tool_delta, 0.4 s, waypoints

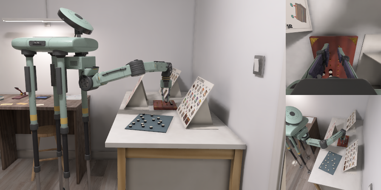R 178 381 1850, 1 100 0, -100 1 3, 25. Base. Camera 462, 0 19 98, 100 -1 0

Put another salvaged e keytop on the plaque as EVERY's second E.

R653512499499501502500 B500500500
